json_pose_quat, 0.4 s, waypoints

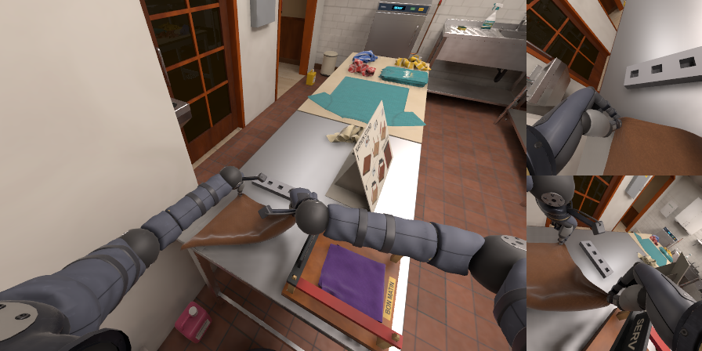R 535 21 141, 17 3 -99, 97 18 17, 0, tips 14 41 125, 17 51 126, 6 45 62, -10 43 56, -22 42 51. L 664 251 23, 0 0 -100, -95 -31 0, 0, tips 15 -41 125, 17 -53 126, 7 -45 63, -10 -43 56, -22 -42 51. Base. Head 14 45. Camera 130 20 695, 69 17 -71, 24 -97 0
{"right": {"position": [0.535, 0.021, 0.141], "rotation": [0.055, 0.636, 0.767, 0.066], "gripper": 0.000, "thumb": [0.014, 0.041, 0.125], "index": [0.017, 0.051, 0.126], "middle": [0.006, 0.045, 0.062], "ring": [-0.010, 0.043, 0.056], "little": [-0.022, 0.042, 0.051]}, "left": {"position": [0.664, 0.251, 0.023], "rotation": [0.000, 0.808, -0.589, -0.001], "gripper": 0.000, "thumb": [0.015, -0.041, 0.125], "index": [0.017, -0.053, 0.126], "middle": [0.007, -0.045, 0.063], "ring": [-0.010, -0.043, 0.056], "little": [-0.022, -0.042, 0.051]}, "base": [0.000, 0.000, 0.000], "head": [0.244, 0.784]}

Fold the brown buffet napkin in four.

{"right": {"position": [0.535, 0.021, 0.155], "rotation": [0.053, 0.632, 0.771, 0.064], "thumb": [0.016, 0.055, 0.120], "index": [0.019, 0.038, 0.121], "middle": [0.006, 0.045, 0.063], "ring": [-0.011, 0.044, 0.055], "little": [-0.021, 0.041, 0.051]}, "left": {"position": [0.662, 0.256, 0.058], "rotation": [0.000, 0.783, -0.622, 0.000], "thumb": [0.016, -0.052, 0.120], "index": [0.019, -0.041, 0.121], "middle": [0.007, -0.044, 0.063], "ring": [-0.011, -0.042, 0.056], "little": [-0.021, -0.041, 0.051]}, "head": [0.232, 0.784]}
